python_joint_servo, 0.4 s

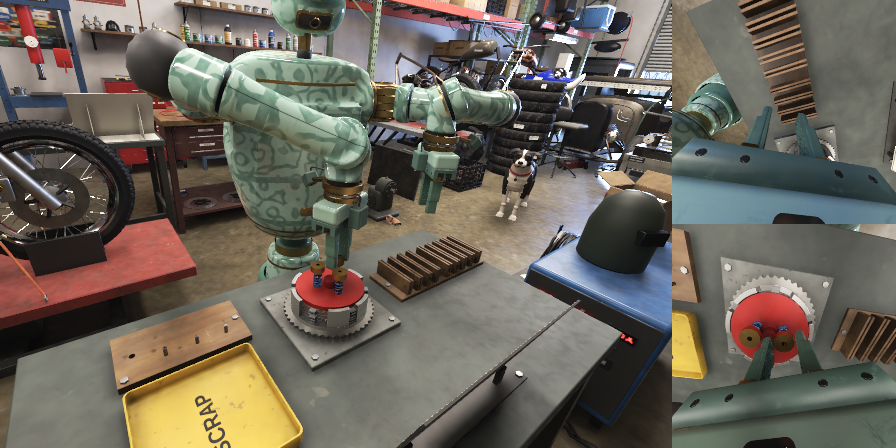R joints 113 18 -115 97 -100 81 -164, 469 -61 976, 1 0 -100, -56 83 0, 31. L joints 100 44 -86 117 -124 116 107, 416 171 1041, -1 1 -100, 95 -31 -1, 34. Torso joints 331. Base. Camera 951 -299 1304, -81 39 -43, 40 91 6
right.servo_j([1.978, 0.314, -2.015, 1.698, -1.741, 1.407, -2.859])
right.gripper.move(0.031)
left.servo_j([1.747, 0.766, -1.503, 2.048, -2.160, 2.032, 1.867])
left.gripper.move(0.034)
torso.move(0.331)
base.move(0.000, 0.000, 0.000)

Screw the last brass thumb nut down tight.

right.servo_j([1.958, 0.327, -1.988, 1.706, -1.774, 1.428, -2.301])
right.gripper.move(0.000)
